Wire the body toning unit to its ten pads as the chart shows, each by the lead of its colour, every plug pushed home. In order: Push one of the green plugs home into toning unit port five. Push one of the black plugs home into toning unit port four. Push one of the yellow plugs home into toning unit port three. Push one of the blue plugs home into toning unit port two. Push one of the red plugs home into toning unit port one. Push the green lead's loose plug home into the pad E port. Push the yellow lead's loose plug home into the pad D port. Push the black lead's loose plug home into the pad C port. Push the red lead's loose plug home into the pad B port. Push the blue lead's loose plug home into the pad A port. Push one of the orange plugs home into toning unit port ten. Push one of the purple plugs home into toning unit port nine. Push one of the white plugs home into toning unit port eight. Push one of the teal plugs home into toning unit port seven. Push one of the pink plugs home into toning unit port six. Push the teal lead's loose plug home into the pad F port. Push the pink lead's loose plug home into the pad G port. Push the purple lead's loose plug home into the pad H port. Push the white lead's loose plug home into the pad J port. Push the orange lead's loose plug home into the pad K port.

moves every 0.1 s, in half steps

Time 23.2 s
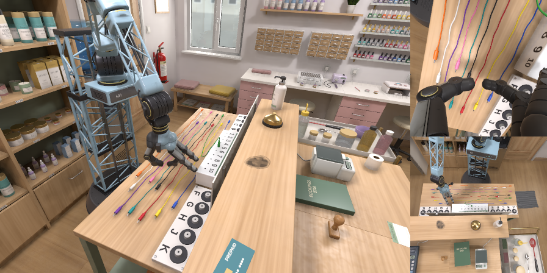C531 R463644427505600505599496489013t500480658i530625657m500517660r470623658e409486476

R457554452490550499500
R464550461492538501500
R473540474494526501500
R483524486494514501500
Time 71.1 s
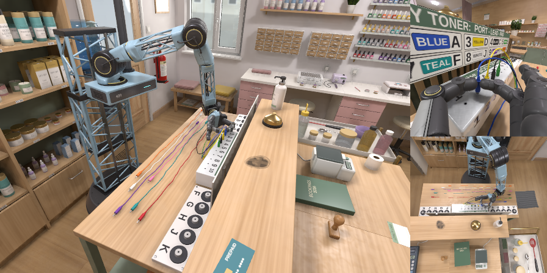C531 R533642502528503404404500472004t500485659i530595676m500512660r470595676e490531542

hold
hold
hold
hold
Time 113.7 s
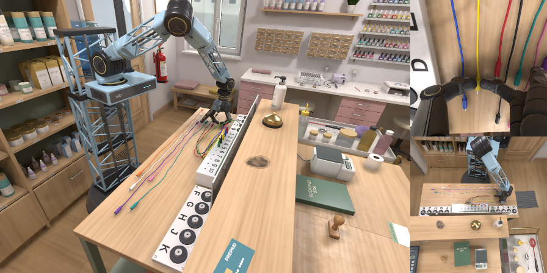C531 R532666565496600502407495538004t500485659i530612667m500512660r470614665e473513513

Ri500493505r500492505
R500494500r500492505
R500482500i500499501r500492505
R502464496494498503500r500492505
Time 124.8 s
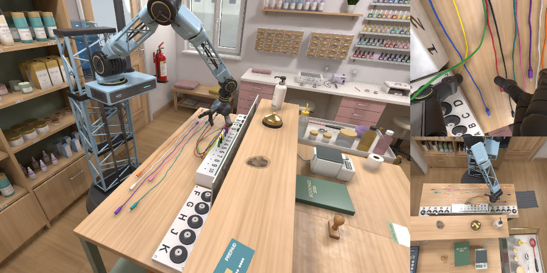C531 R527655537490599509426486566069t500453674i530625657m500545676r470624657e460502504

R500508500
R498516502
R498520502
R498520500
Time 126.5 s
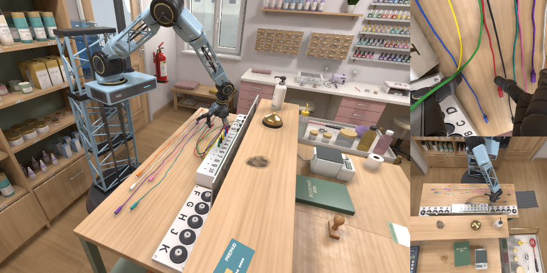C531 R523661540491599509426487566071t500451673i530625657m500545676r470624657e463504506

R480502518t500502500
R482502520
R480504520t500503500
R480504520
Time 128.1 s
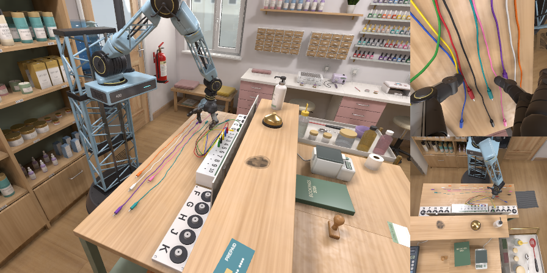C531 R508661555491599509426487566067t500455673i530625657m500545676r470624657e462496515

R485502513t500501500
R491504509
hold
R498502502t500501500
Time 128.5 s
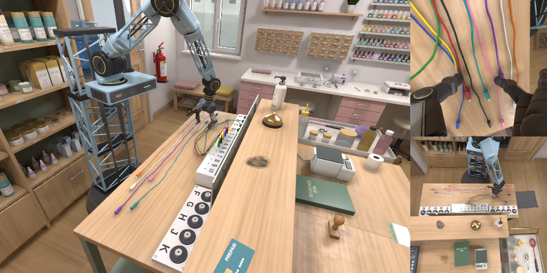C531 R507661556491599509426487567068t500454673i530625657m500545676r470624657e462496516

Rt500501500
Rt500500501
Rt500499500
hold
hold
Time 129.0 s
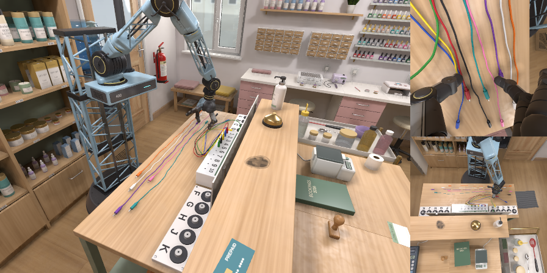C531 R506661556491599509426487566068t500453673i530625657m500545676r470624657e461496516

R500492500
R502482500t500502498m500498498
R506468499500504500500t500505492m500495492
R512460499500508500500t500508487m500492487
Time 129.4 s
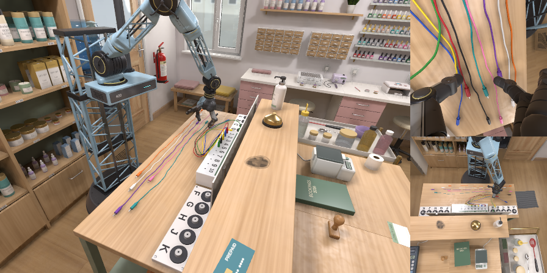C531 R507659556490599509427487567066t500454672i530625657m500543674r470624657e459494516

R528466499498520500500t500510487m500491487
R544478500498532500500t500509491m500491492
R554488499498538500500m500490497
R554490499498538500500t500503498m500490499
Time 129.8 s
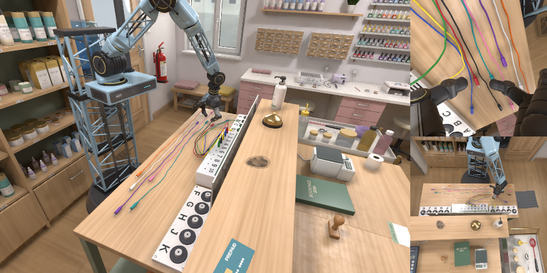C531 R515652556492599510442488580039t500468657i530625657m500530660r470624657e459492518

R554492497496538500500t500503501m500489500
R554494497496538498500t500505502m500495500
R552494495496538498500t500507502m500495500
R549494487496538498500t500509501m500496500
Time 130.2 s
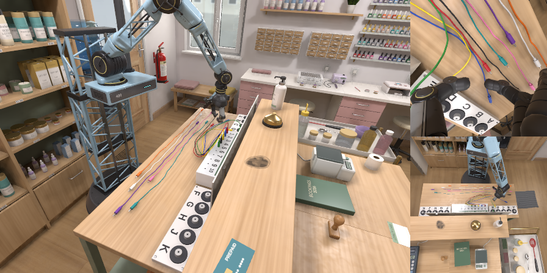C531 R526651556495599509467490594026t500472658i530625657m500521660r470624657e462493522

R546496480496538498500t500500499m500497499
R544500476496538498500t500504497i500496504m500490495r500497503
R541502466496540498500t500501500i500501500m500499500r500501500
R538502460496538498500t500504501r500501500
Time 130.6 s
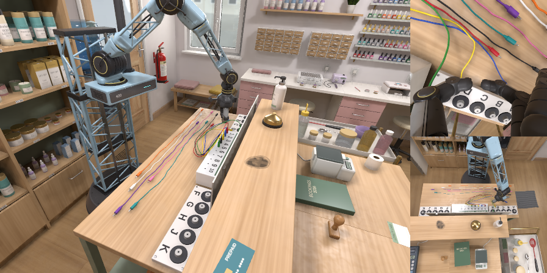C531 R536650551498600507495493600014t500476657i530624658m500514658r470624658e465495525

R534502461498534498500t500504501i500501499
R529502463498530498500t500504498i500499501m500493497r500498502
R521502470498524498500t500501500i500501499m500501500r500499500
R514502479498516500500t500501500m500502501r500501499
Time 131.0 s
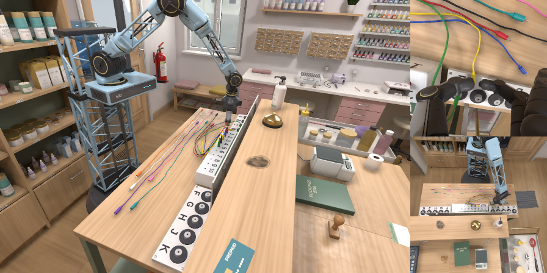C531 R542651543500600506517494598010t500480657i530623658m500513658r470623659e466496526

R509500489498508500500
Rr500505496
Rr500503497
hold
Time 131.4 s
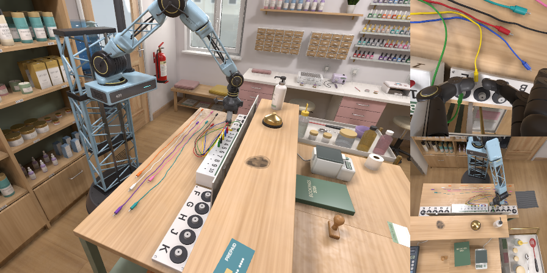C531 R543651542500600506520495598014t500480658i530623658m500517660r470624657e467497526

hold
R500518498500498498500
R502534498500496498500
R502544498500496498500
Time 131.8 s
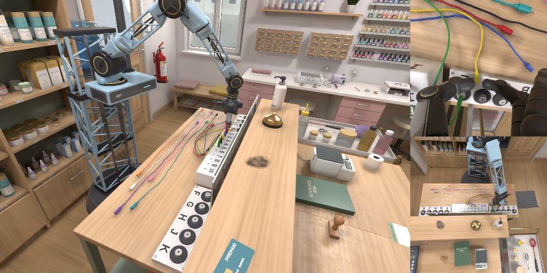C531 R543654541501600505519494598014t500480658i530623658m500517660r470625657e468499526

R504540498
R500530500500498500500
R500520500500498500500
R500510500
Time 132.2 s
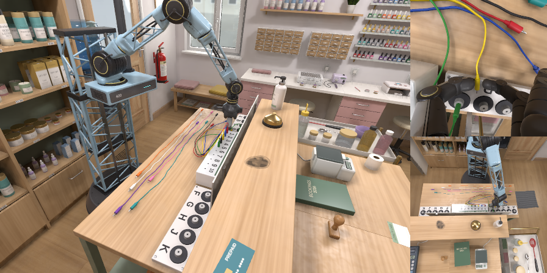C531 R544661541501600505518494598014t500480658i530623658m500517660r470625657e471503525

hold
hold
hold
hold
hold
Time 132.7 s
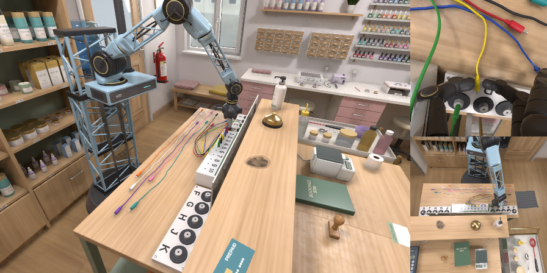C531 R544662541501600505517495598014t500480658i530623658m500517660r470625657e472503525

R500504500
R500510500t500502500m500498500
Rt500505500m500495500
R500504500
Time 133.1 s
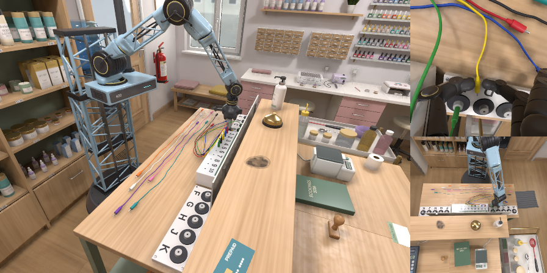C531 R544663541501600505517494598012t500481658i530623658m500516660r470625657e472504525

Rt500504500m500495500
Rt500499500m500499499
Rt500502499i500499500m500494497r500497503
Rt500503498i500497502r500493506
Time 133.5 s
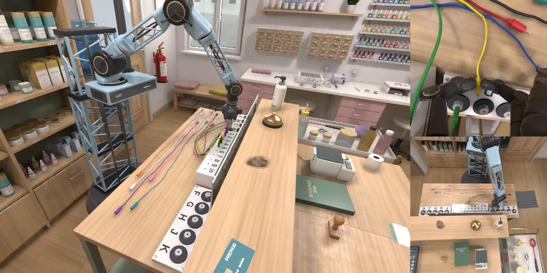C531 R544663541501600505517494598006t500483658i530622659m500513660r470625657e472504525

Ri500497503r500493506
Rr500495504
Ri500501499r500495504
hold
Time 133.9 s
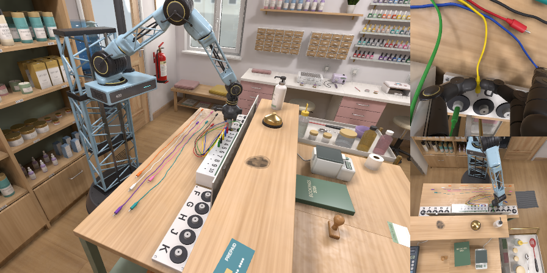C531 R544663541501600505517495598005t500484658i530618663m500512660r470617663e472504525

Rr500496502
Ri500498502r500498501
hold
hold
R498486500i500501499r500499501
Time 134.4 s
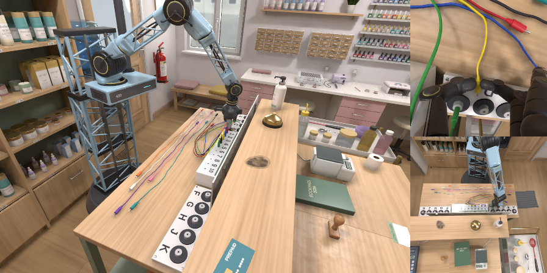C531 R544663541501600505517495598005t500484658i530616664m500512660r470614665e472504525

R500472500498498502500
R500456500495490509500
R500450502491480515500i500499501
R502456502488472521500
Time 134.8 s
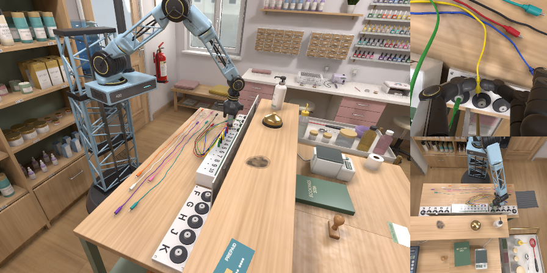C531 R544655541496600502510498599005t500484658i530618663m500512660r470613666e471501527

R500468502487466527500
R502480500483462530500i500501499
R502484502483462532500
R498484502483462532500
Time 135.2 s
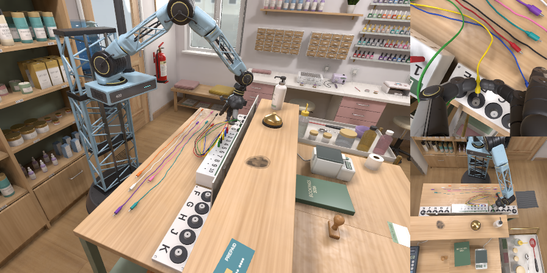C531 R544650541478597488484508598005t500484658i530616665m500512660r470613666e476505534

R500486502483462530500
R500486502481462530500
R498486504481462530500
R498486504481462530500
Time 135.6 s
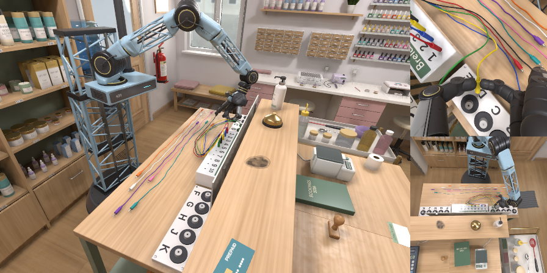C531 R543646541464588469456513589005t500484658i530615665m500512660r470613666e482512543

R498486502481462530500
R500486502481462530500
R500488502481462528500
R502488502478462526500
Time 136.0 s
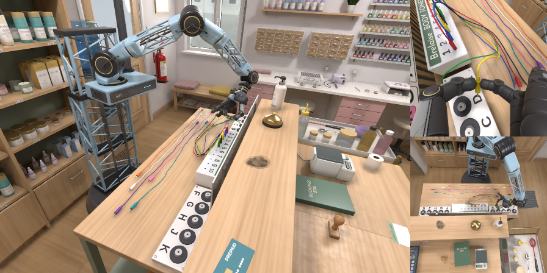C531 R543643541459575448431512571005t500484658i530615665m500512660r470613666e486519553

R502490500478462526500
R506490501476462526500
R506492499476460524500
R510494501474460521500
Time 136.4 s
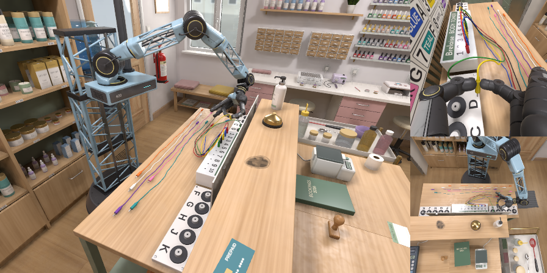C531 R544641541463560429415507551005t500484658i530615665m500512660r470613666e488524564

R514494499474460519500
R520498498471460517500
R524500496469460513500
R528504495469458507500
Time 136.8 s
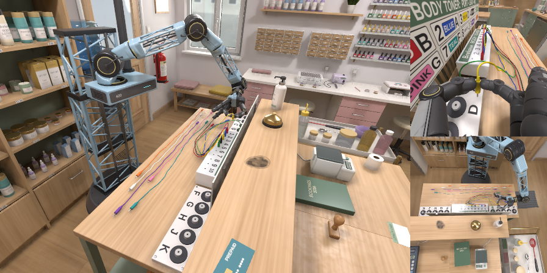C531 R549639540481539410402502521005t500484658i530615665m500512660r470613666e489528575

R533508493470458503500
R538516494470460503500
R542522498472464503500
R539528504480474502500
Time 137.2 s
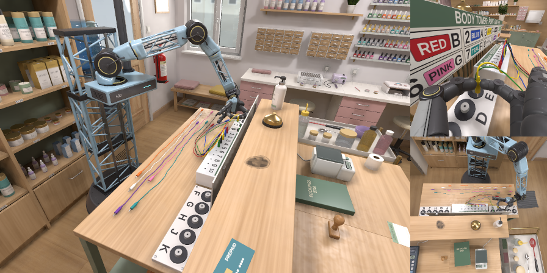C531 R557642539507519402400501493005t500484658i530615665m500512660r470613666e490535585

R531526507488484501500
R523522506
R517518506
hold
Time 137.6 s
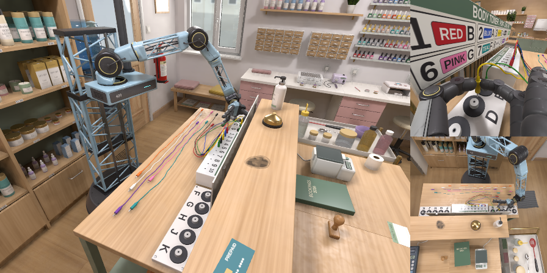C531 R563646540513514402401500487005t500484658i530615665m500512660r470613666e491543589

hold
R498500500
hold
hold
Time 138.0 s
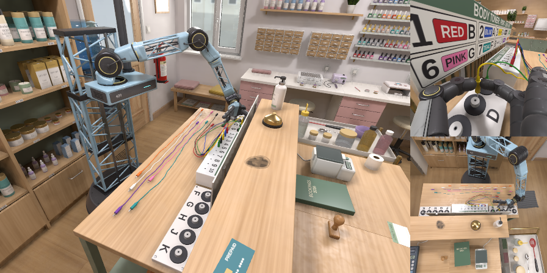C531 R563647541513514402401500486005t500484658i530615665m500512660r470613666e491543589

hold
R502506498
R506512497i500504497r500502499
R506516497500498500500r500503498
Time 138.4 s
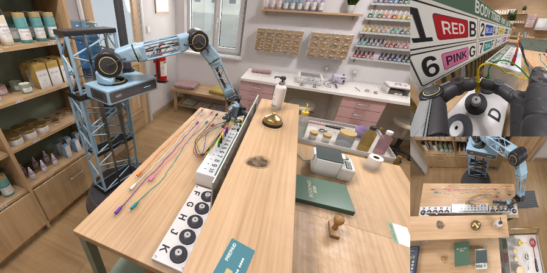C531 R564648541513514402401500487005t500484658i530615665m500512660r470613666e492544589

R506516497i500504496
R504512496
R502510496i500502498r500501499
R500508496
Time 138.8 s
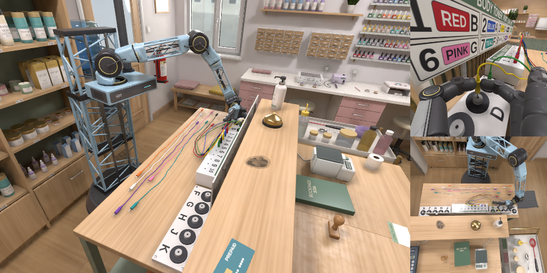C531 R565651540514514402401500486005t500484658i530615665m500512660r470615665e492547589

R500508498
R500506500
R498506502
R497504510
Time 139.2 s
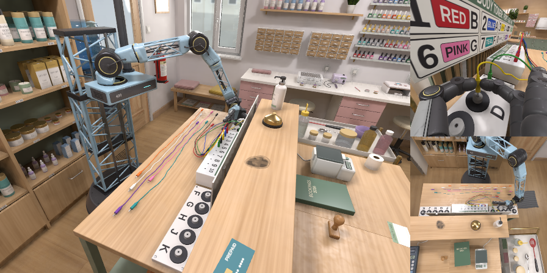C531 R564652540514514402401500486005t500484658i530615665m500512660r470616664e492548589

R496504516m500494497
R498504516t500504498i500504497r500499501
R499506512m500493496r500498501
R499508506t500505498i500503498m500492496r500497502
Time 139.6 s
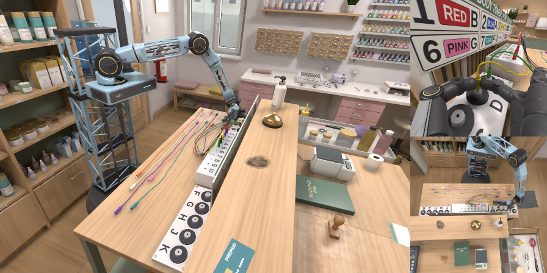C531 R564653543514514402401500486005t500484658i530618663m500512660r470614665e492549591

R500508502m500491495
R500506500t500506497i500499500m500490495r500498501
R500504500
Rt500507496i500497502m500489494r500498502
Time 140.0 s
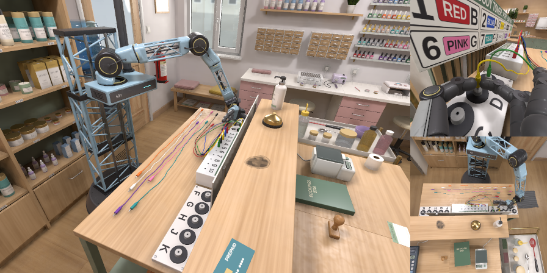C531 R564654543514514402401500486004t500484658i530617663m500512660r470612667e492550591

Rt500508496i500493505m500488494r500498502
Rt500508495i500493505m500487493r500497502
Rt500509495i500494504m500486493
Ri500496502m500486492r500497501
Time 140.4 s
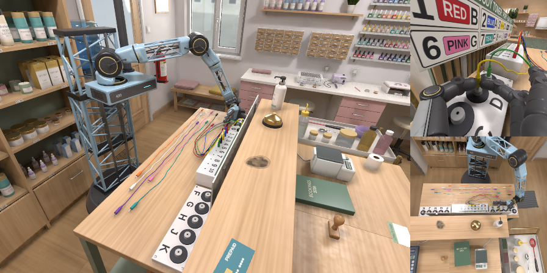C531 R564654543514514402401500486004t500484658i530609669m500512660r470609669e492550591

Rt500510494i500497502m500485491r500498501
hold
Ri500497502m500483490r500498502
hold
Rt500511493i500496502m500482489r500496502
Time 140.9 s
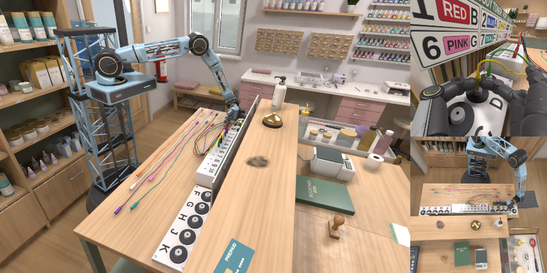C531 R564654543514514402401500486004t500484658i530605671m500512660r470606671e492550591

R500498502t500512493i500496502r500496502
R500500502t500512492i500495503m500481488r500496502
R500502500t500513492i500495503m500480488r500495503
R500506500i500495503r500494503
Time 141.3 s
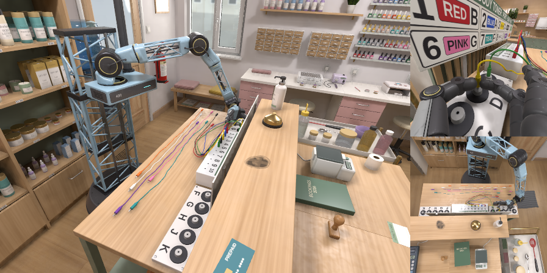C531 R564654543514514402401500486004t500484658i530600674m500512660r470600674e492550591

R500508500
R500510500i500497501m500481488r500496502
R500510500t500512492
R500508500i500498501r500498501
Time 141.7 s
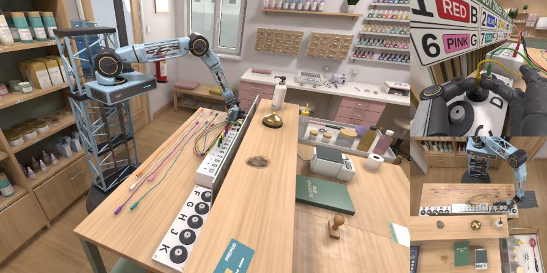C531 R564655543514514402401500486004t500485658i530596676m500512660r470596676e492551591

hold
hold
hold
hold
